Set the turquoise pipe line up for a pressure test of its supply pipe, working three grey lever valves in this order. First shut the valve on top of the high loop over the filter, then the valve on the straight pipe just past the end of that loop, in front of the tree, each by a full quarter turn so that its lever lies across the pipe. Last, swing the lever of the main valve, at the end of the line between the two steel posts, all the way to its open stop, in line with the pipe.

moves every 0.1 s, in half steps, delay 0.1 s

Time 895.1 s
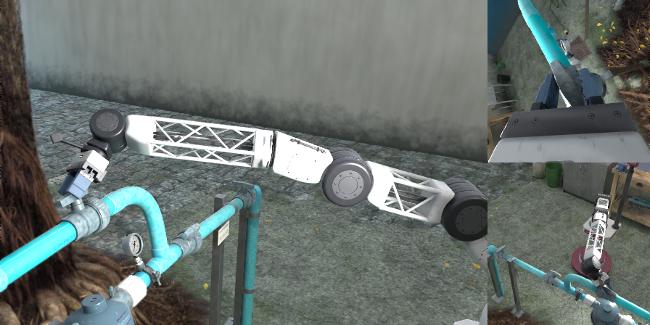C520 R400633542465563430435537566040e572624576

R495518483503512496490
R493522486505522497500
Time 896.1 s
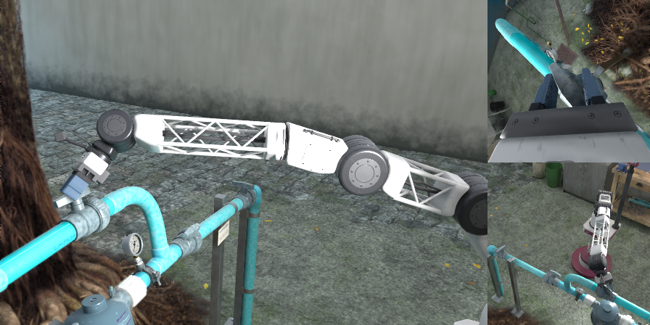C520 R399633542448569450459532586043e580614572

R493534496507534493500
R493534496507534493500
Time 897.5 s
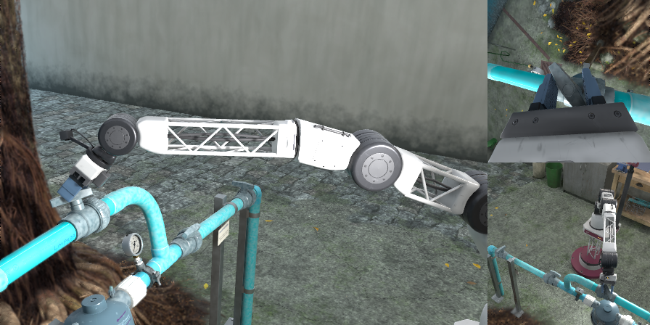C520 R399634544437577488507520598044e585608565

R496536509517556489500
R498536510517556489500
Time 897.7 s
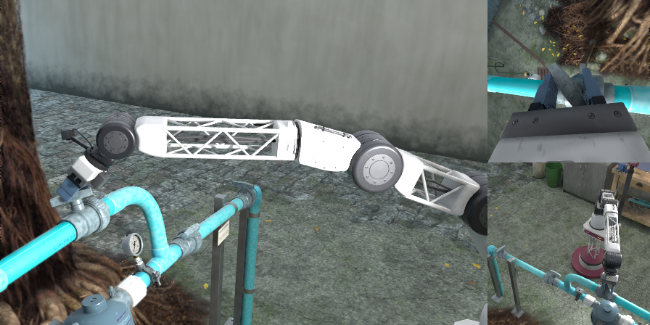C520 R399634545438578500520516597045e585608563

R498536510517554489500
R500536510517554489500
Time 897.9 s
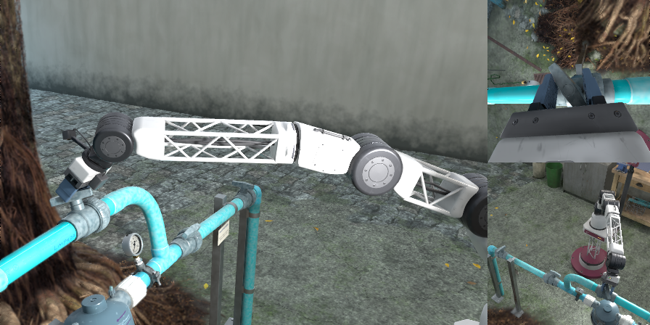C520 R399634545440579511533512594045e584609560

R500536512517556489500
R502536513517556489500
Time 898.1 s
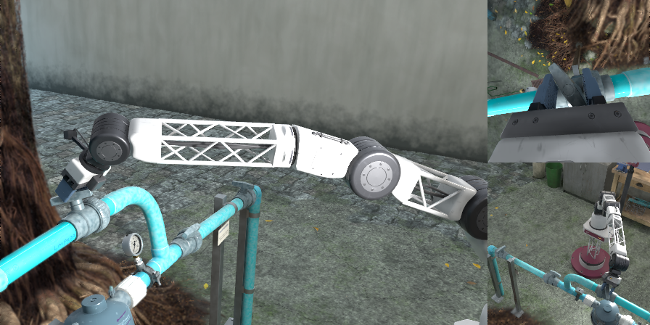C520 R399634546443579521544509589045e582611558

R502536513517556489500
R503536513517554489500
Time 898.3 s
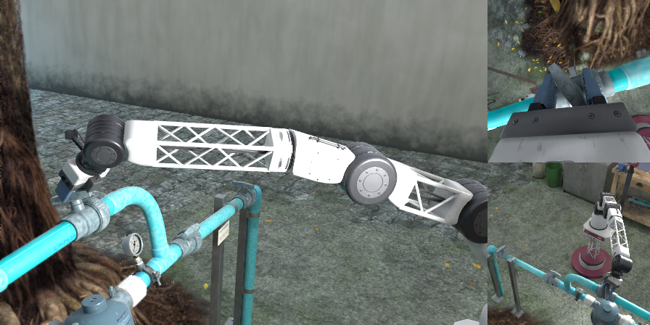C520 R399633546447579531556505583045e580613556

R503536513515550489500
R503536513513548488500
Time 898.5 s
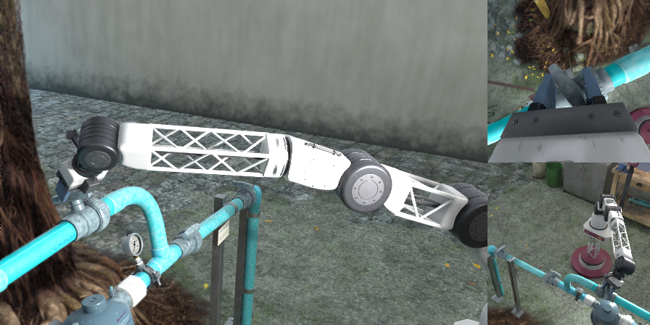C520 R400633547453579540565501576045e576617553

R503536513512542490500
R504536511512538490500
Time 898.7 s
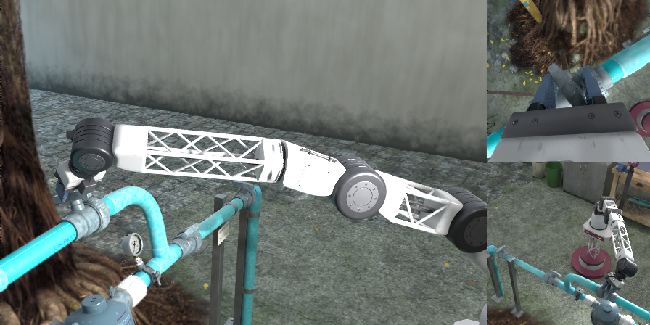C520 R400633547458578546572499569046e573621551

R504536511510534490500
R504536511510532492500
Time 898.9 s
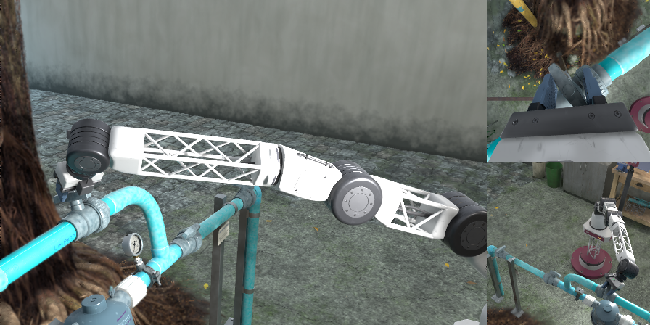C520 R400633547461578550576497565046e571624550

R504536511510532492500e458558485
R504536511510532492500e458558485
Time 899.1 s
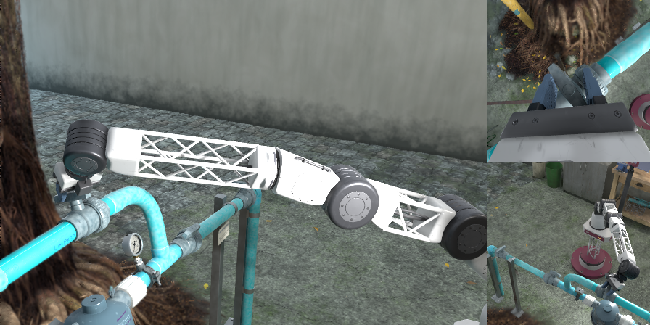C520 R400633547464577552579496561046e569627549

R504536511510532492500
R500500500500500500500
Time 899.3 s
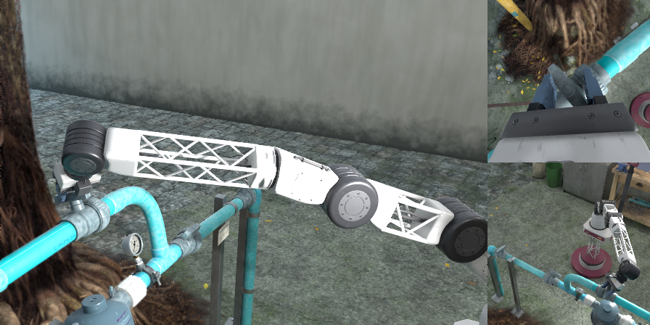C520 R400633547465577553580495560047e568627549

hold
hold
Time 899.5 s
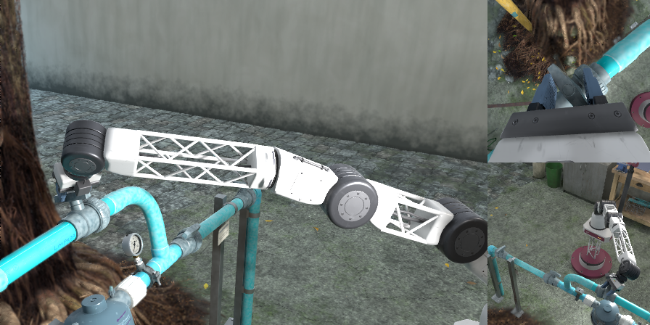C520 R400633547464577552579495561046e568626549

R502502500
hold
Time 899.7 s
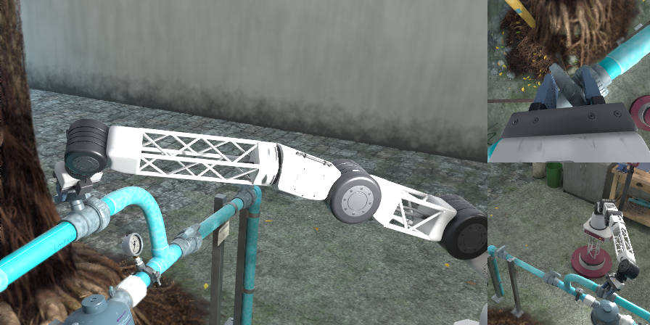C520 R400633547462578550577497564043e570624550

R502502500502510498540
R502498500500502500540
R500492500498492502540
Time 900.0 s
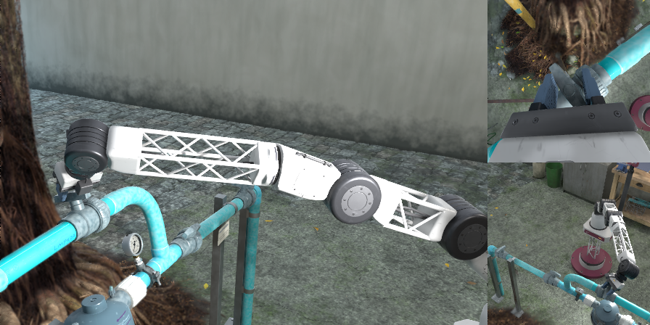C520 R400633547462578550577497564043e570624550

R500478502497492504540
R501466504499496504530
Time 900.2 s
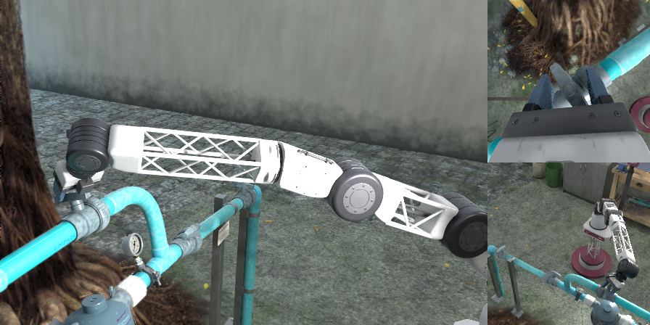C520 R400632547459578548574498567064e572621551

R507448514501494506500
R517434528502490511500
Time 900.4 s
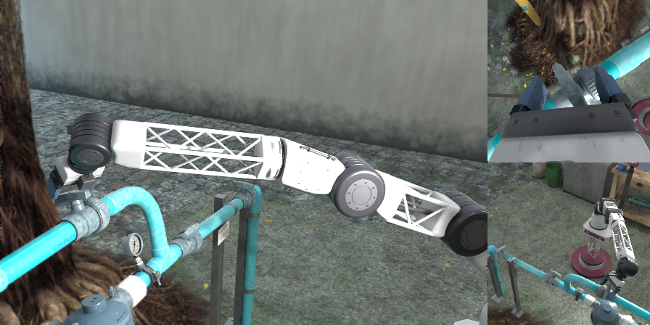C520 R400629547457578546573499568083e572620551

R527434546506488511500e563408529
R537450557508484510500e578386536
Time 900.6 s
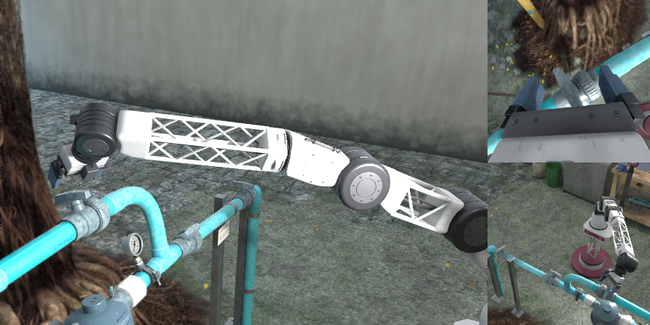C520 R401622550453576545571502571094e576614553

R544462562506482509500e588376540
R554472566508480510500e596372542
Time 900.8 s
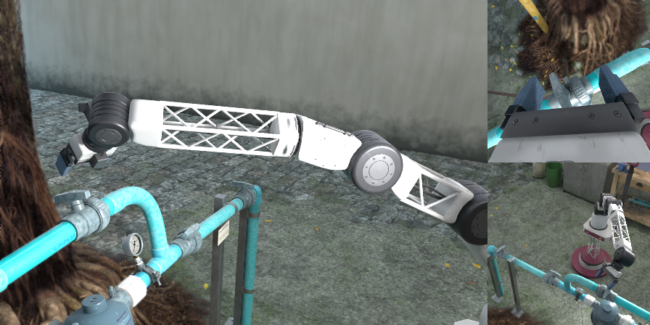C520 R405617556448573545566502575094e584602557

R561488572511478508500e599378543
R569504573511476506500e599392543
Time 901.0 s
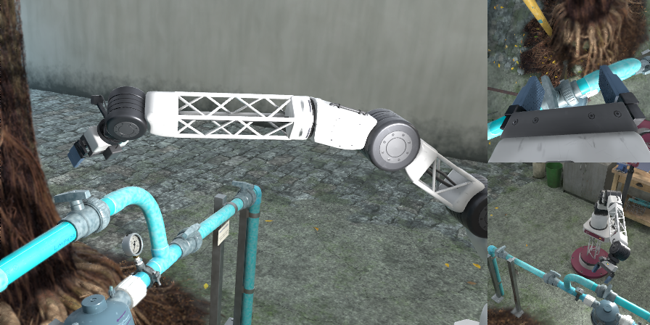C520 R410614563442569543561502579094e594589561

R573518572511476504500
R573532570511476504500
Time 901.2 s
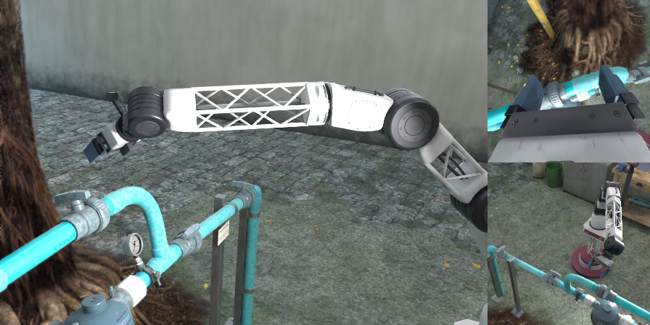C520 R419614573435565539552499586094e610573568

R575542564512478502500
R575552564512478502500
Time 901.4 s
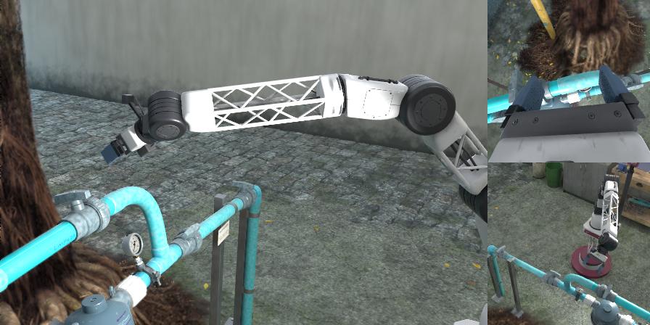C520 R425617578432563537546497589094e615569570

R571560560512478502500
R570566559510478500500
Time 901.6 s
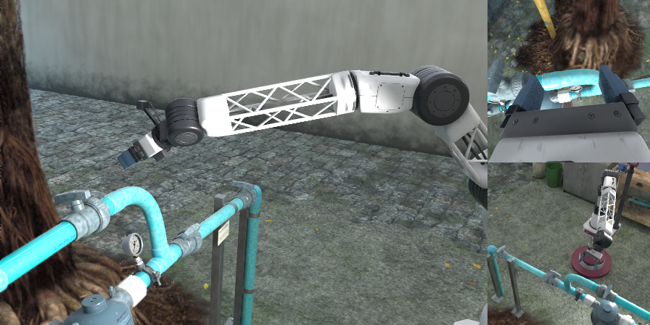C520 R433622585428560534538493592094e623564573

R566568554510480500500
R564570556510480500500
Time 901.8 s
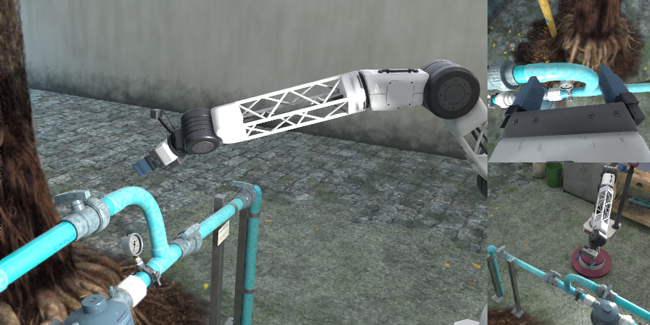C520 R441629591425559530530490595094e630561576

R562574556510478500500
R562574558510478500500
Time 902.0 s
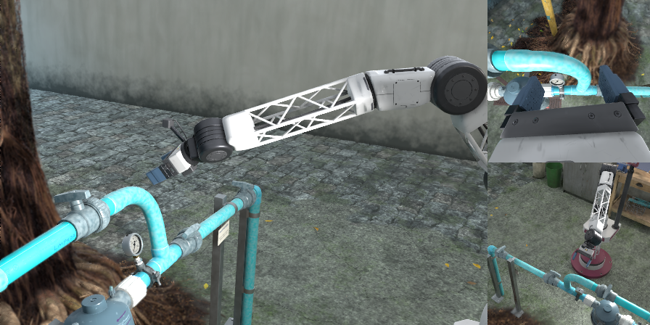C520 R447636597423557527523486596094e635559579

R558576557510476500500
R555576558511476498500
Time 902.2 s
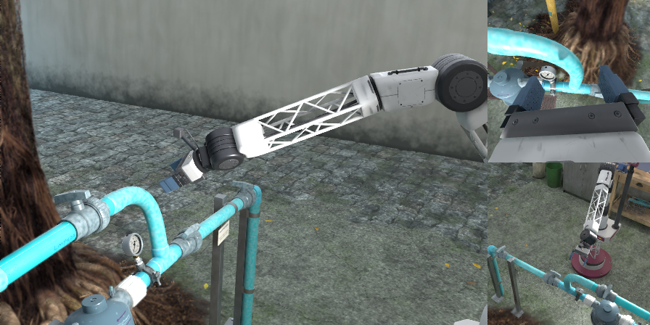C520 R454644603420556523515483597094e639558581

R553576562508476500500
R542564556506478499500
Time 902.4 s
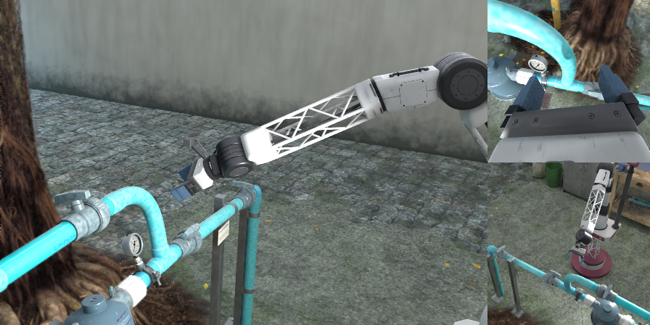C520 R461654611418556516504478597094e641556586

R533554548504482499500
R532550543504482499500
